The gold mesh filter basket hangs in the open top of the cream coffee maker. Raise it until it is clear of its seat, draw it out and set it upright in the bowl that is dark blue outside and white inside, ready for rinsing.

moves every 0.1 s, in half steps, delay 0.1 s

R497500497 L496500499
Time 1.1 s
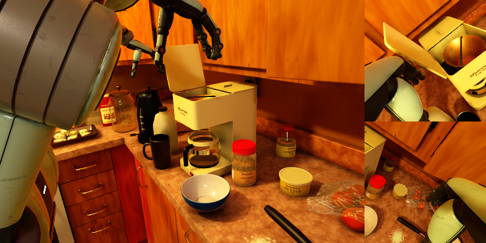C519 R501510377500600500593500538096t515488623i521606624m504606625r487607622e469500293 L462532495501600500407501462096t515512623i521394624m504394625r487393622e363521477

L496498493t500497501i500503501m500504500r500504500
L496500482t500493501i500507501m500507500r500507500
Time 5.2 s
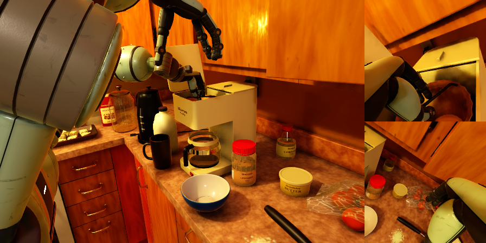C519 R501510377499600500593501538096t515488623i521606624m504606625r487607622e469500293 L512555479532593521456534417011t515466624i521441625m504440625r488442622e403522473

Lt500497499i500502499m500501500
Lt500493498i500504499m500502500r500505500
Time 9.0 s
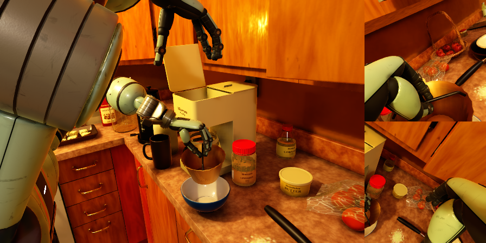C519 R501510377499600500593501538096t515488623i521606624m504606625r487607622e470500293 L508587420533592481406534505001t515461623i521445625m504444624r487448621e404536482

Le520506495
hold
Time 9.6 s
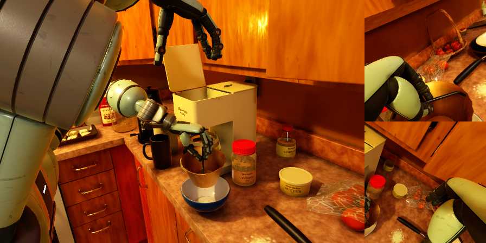C519 R501510377499600500593501538096t515488623i521606624m504606625r487607622e470500293 L508589420532592480406534505001t515461623i521445625m504444624r487448621e404537482

L499532504486500503500e518510496
L500540506482500504500
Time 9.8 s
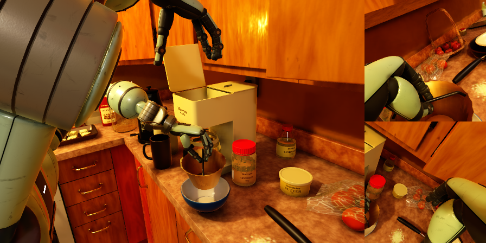C519 R501511377499600500593501538096t515488623i521606624m504606625r487607622e470500293 L508592421531592476406533504001t515461623i521445625m504444624r487448621e404538482

L499544504482500504500e524528502
L499546501486500503500e527522499
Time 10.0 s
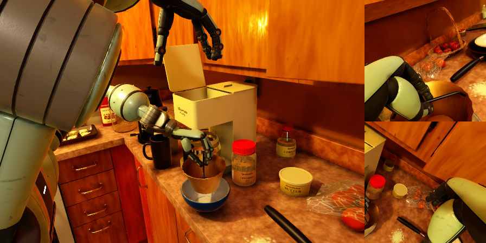C519 R501510377499600500593501538096t515488623i521606624m504606625r487607622e469500293 L508597421530590469405532501001t515461623i521445625m504444624r487448621e405541484

L496542499493500501500e528516495
L494538497e530514494
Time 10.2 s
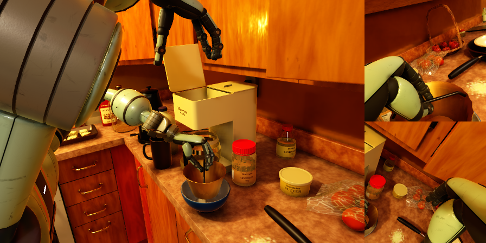C519 R501510377499600500593501538096t515488623i521606624m504606625r487607622e469500293 L509601422529589465405531500001t515461623i521445625m504444624r487448621e405543484

L496532496e530514494
L496522496e527512493
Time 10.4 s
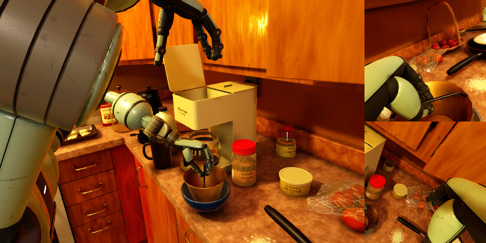C519 R501510377499600500593501538096t515488623i521606624m504606625r487607622e470500293 L508606421529589465405531500001t515461623i521445625m504444624r487448621e407545484

L496518499e526508492
L496510499e526504489
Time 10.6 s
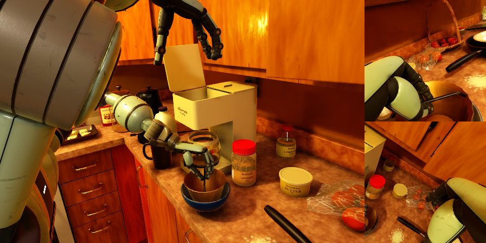C519 R501510377499600500593501538096t515488623i521606624m504606625r487607622e470500293 L508608421529589465405531500001t515461623i521445625m504444624r487448621e407546484

L497506497
hold
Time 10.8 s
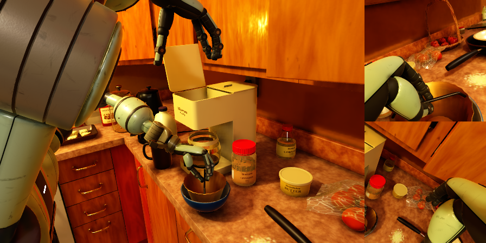C519 R501510377499600500593501538096t515488623i521606624m504606625r487607622e470500293 L508609421529589465405531500001t515461623i521445625m504444624r487448621e407546484

hold
hold
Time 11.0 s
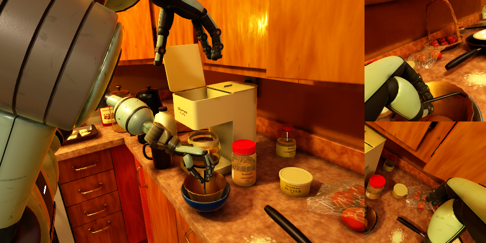C519 R501510377499600500593501538096t515488623i521606624m504606625r487607622e470500293 L509609421529589465405531500001t515461623i521445625m504444624r487448621e407546484

L496500499
L496502499t501497499
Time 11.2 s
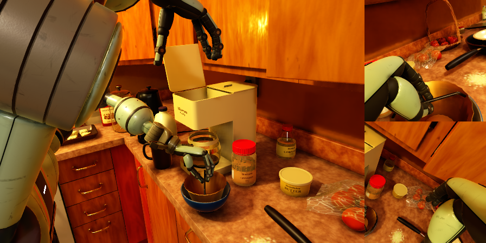C519 R501510377499600500593501538096t515488623i521606624m504606625r487607622e470500293 L509609421529589465405531500001t515461623i521445625m504444624r487448621e407546484

Lt500499500i500501500
Lt500501500i500499500r500499500
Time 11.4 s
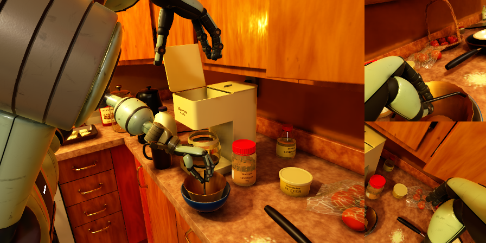C519 R501510377499600500593501538096t515488623i521606624m504606625r487607622e470500293 L508610421529589465405531500001t515461623i521445625m504444624r487448621e407547485

Lm500499500
Lt500501500i500499500m500498500r500498500
Lt500501500i500499500m500498500
Lt500503500i500497500m500497500r500497500
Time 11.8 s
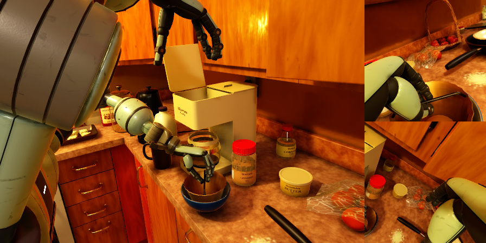C519 R501510377499600500593501538096t515488623i521606624m504606625r487607622e470500293 L508610421529589465405531500005t515463624i521444625m504442624r487446621e407547484

Li500496500r500496500
Lt500503501i500496500m500498501r500493500
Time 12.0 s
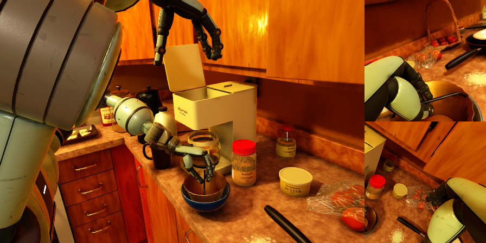C519 R501510377499600500593501538096t515488623i521606624m504606625r487607622e470500293 L508610421529589465405531500009t515465624i521441625m504441624r487444621e407547484

Lt500503501m500498501r500494500
L497498497t500503501i500498500m500498501r500495500
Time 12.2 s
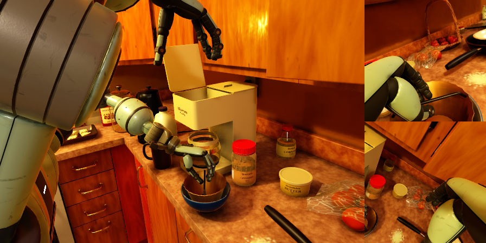C519 R501510377499600500593501538096t515488623i521606624m504606625r487607622e470500293 L508610421529589465405531500012t515467624i521439625m504440625r487440621e407547484

L496488499t500506500i500495500m500495500r500494500
L496474499t500508500i500492500m500492500r500492500
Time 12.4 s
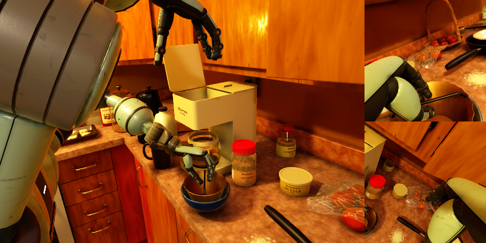C519 R501510377499600500593501538096t515488623i521606624m504606625r487607622e470500293 L508609421529589465405531500016t515469625i521437625m504438625r487437621e407546484

L496458499t500510500i500490500m500489500r500490500
L494444497t501509500i500492500m500491500r500492500
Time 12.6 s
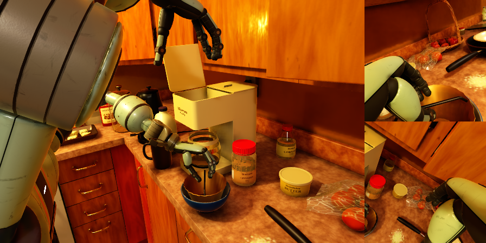C519 R501511377499600500593501538096t515488623i521606624m504606625r487607622e470500293 L508605421529589465405531500029t514475625i521431625m504431625r487430621e406542483

L483432491i500495500r500495500
L472426485t500503500
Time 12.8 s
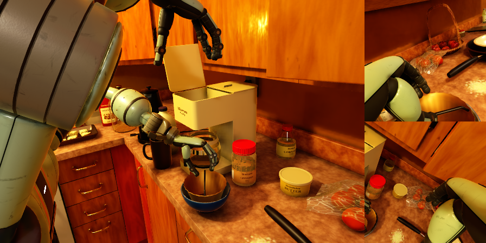C519 R501510377499600500593501538096t515488623i521606624m504606625r487607622e470500293 L507597421529589465405531500038t515480624i521427625m504426625r487426621e404535481

L464432479
L461446479
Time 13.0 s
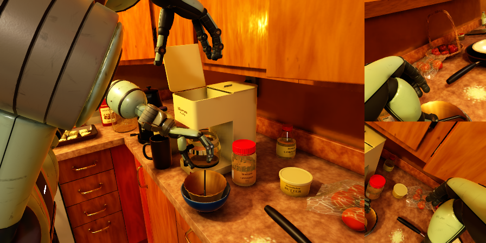C519 R501510377499600500593501538096t515488623i521606624m504606625r487607622e470500293 L504590419529589465405531500040t515481625i521426625m504426625r487426621e400528479

L466460482
L473474487
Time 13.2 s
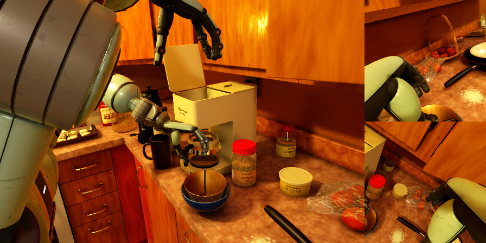C519 R500510377499600500593501538096t515488623i521606624m504606625r487607622e470500293 L500585417530589465405531500040t515481625i521426625m504426625r487426621e396524478

L485490493
hold
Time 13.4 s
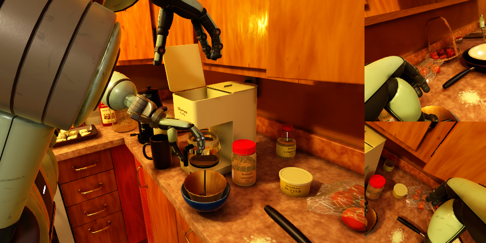C519 R500510377499600500593501538096t515488623i521606624m504606625r487607622e470500293 L498583416529589465405531500040t515481625i521426625m504426625r487426621e394523477

L497500497
hold
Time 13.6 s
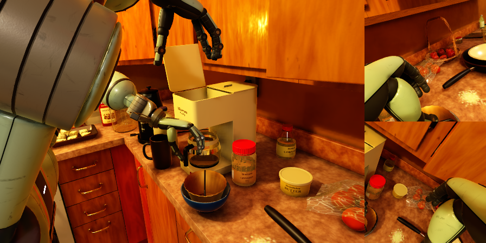C519 R501511377499600500593501538096t515488623i521606624m504606625r487607622e470500293 L499583416529589465405531500040t515481625i521426625m504426625r487426621e394523477

hold
hold
hold
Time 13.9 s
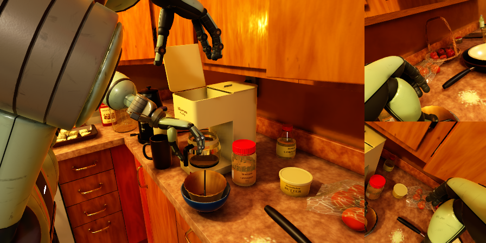C519 R501510377499600500593501538096t515488623i521606624m504606625r487607622e470500293 L498583416529589465405531500040t515481625i521426625m504426625r487426621e394523477

L497500497
hold
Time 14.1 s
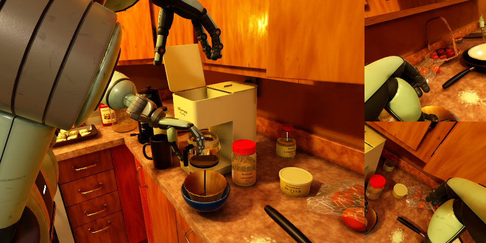C519 R501510377499600500593501538096t515488623i521606624m504606625r487607622e470500293 L498583416529589465405531500040t515481625i521426625m504426625r487426621e394523477

hold
hold
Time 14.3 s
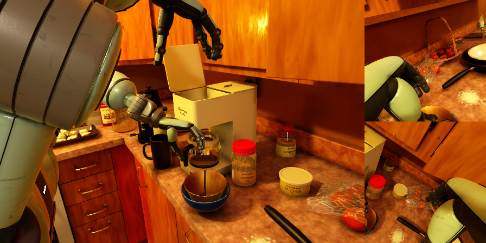C519 R501510377499600500593501538096t515488623i521606624m504606625r487607622e470500293 L499583416529589465405531500040t515481625i521426625m504426625r487426621e395523477

hold
hold
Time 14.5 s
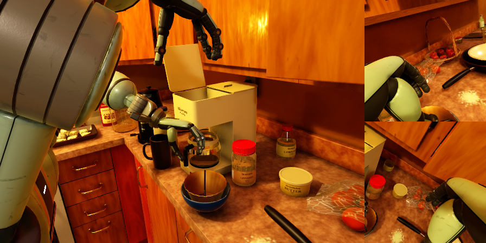C519 R501510377499600500593501538096t515488623i521606624m504606625r487607622e470500293 L499583416529589465405531500040t515481625i521426625m504426625r487426621e395523477

hold
hold
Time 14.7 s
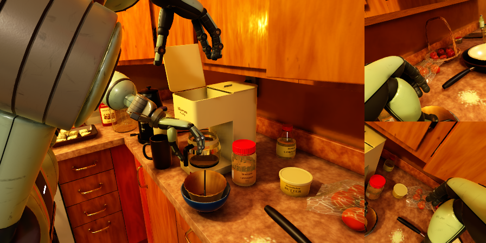C519 R501510377499600500593501538096t515488623i521606624m504606625r487607622e470500293 L498583416529589465405531500040t515481625i521426625m504426625r487426621e395523477

hold
hold
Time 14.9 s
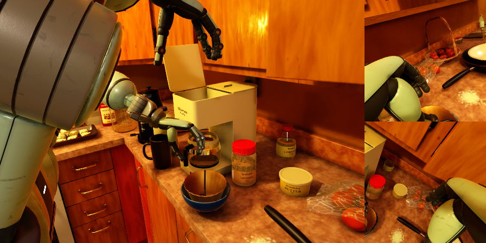C519 R501510377499600500593501538096t515488623i521606624m504606625r487607622e470500293 L499583416529589465405531500040t515481625i521426625m504426625r487426621e395523477

done
